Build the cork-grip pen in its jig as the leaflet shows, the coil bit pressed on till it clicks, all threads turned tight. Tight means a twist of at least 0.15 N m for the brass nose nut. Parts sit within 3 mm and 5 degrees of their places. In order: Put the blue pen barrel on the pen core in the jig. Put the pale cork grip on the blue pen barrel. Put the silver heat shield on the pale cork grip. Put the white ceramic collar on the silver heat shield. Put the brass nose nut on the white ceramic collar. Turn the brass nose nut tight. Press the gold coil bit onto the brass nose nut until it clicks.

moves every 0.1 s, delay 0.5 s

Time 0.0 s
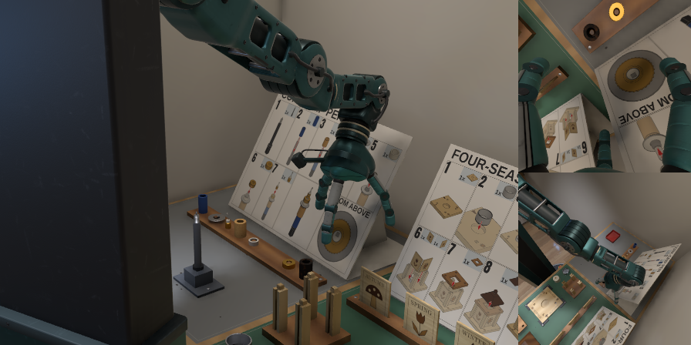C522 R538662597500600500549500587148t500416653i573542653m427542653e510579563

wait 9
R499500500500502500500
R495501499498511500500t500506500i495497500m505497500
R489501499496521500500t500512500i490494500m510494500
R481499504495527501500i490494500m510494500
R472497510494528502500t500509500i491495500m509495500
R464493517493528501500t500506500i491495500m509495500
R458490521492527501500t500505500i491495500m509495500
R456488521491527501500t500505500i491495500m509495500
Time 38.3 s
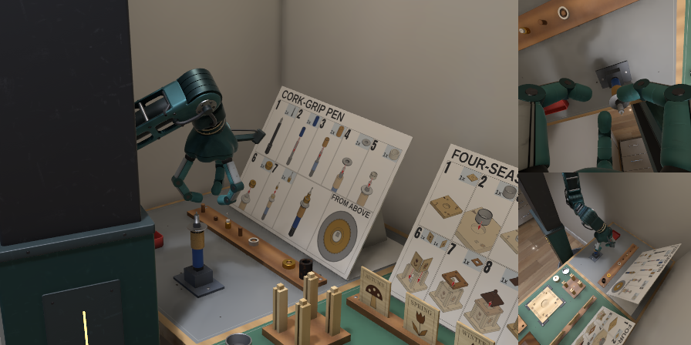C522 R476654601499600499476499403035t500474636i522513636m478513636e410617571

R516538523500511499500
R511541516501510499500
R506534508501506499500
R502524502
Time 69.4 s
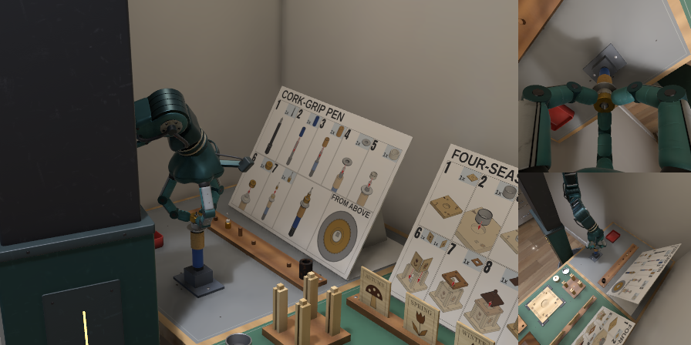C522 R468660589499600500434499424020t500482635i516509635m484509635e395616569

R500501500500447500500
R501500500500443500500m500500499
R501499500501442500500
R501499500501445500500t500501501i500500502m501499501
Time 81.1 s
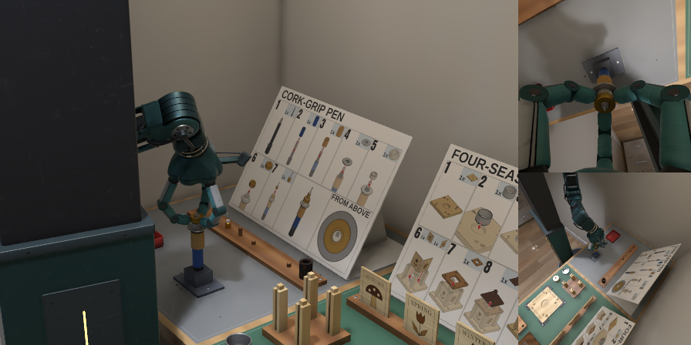C522 R468660589500600499484499401026t500479636i519511635m482510636e401617570

R499500500499557500500t500503498i496498498m503498498
R499500500499557500500m504498497
R500500500500552499500t500502498i497498498m503498498
R501499500500536498500t500500501i501500500m500500501
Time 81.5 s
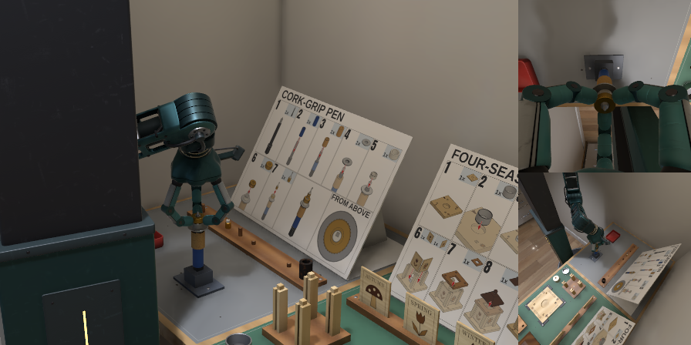C522 R469660589500600500502500400022t500481636i517510635m484510635e404617570

R501499500500514499500t500498501i502501501m499501501
R500500500500484499500t500497501i503501501m498501501
R500500500500460500500t500497500i503502500m497501500
R500500500500448500500i502501500
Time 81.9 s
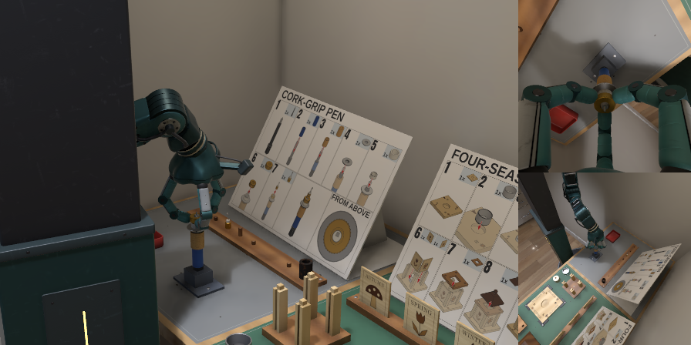C522 R468660589498600500428498430022t500481636i517510636m484510636e393616568

R501500501500444500500
R501500500500442500500
R501500500501444500500t500503500i498499500m502499500
R500500500501459501500t500503499i498499499m502499499
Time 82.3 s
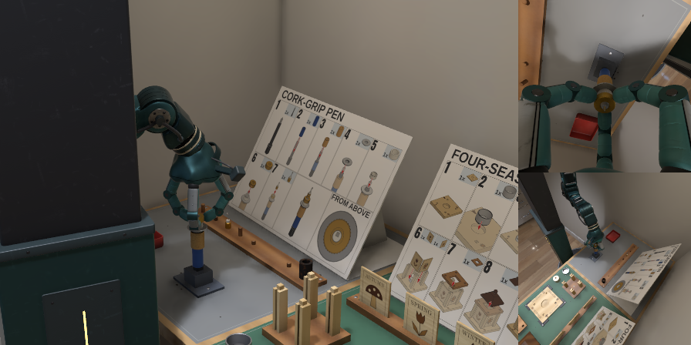C522 R468660589500600500415500447025t500479637i518510637m482510637e390615567

R500500500500480501500t500505498i495497497m506497497
R499500500500512501500t500500499i499500499m501499499
R499500500500540501500t500502498i497498498m504498498
R499500499500554501500t500504498i495497497m505497497
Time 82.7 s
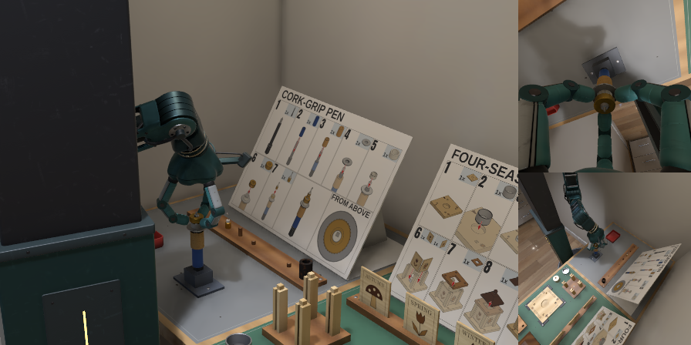C522 R468660589501600499477499403029t500477637i520511637m480511637e400616570

R499500500500557500500t500506497i492496496m507496496
R500499500500557499500
R500499500499555499500t500504498i495497498m505497497
R501499500500541499500t500502499i498499499m502499499
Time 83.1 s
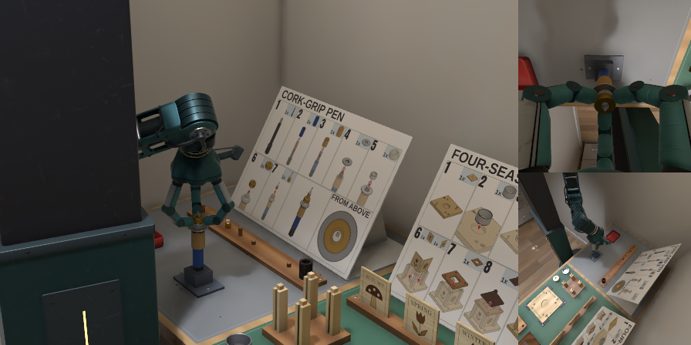C522 R469660589500600500506500400023t500481636i517510635m483510636e405617570

R501499501500523499500t500499500i501500500m499500500
R500499500500510499500t500498500i501501500
Ri502501500m499501500
R500500500i501501499
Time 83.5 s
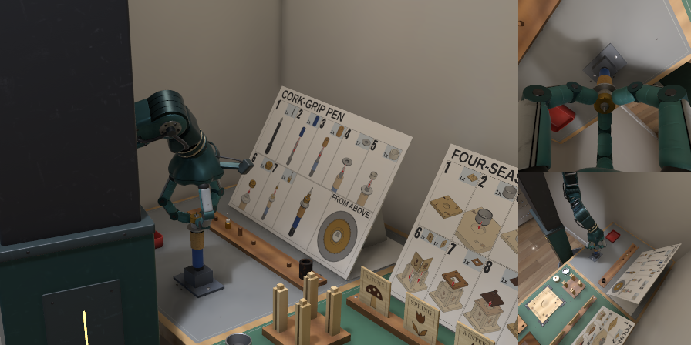C522 R468661589499600500433499426020t500481635i516509635m484509635e393616569

hold
R500500500500499500500
R500500500500483501500
R499500500500463501500
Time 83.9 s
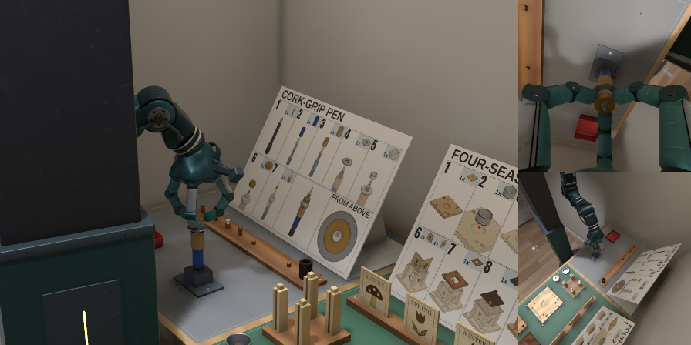C522 R469660589500600500409500459023t500480636i517510636m483510636e390615566

R500500500500449500500t500499500m499500500
R501500500500445500500i500500501
R502500500500443500500
R501500500501442500500t500500501i501501502
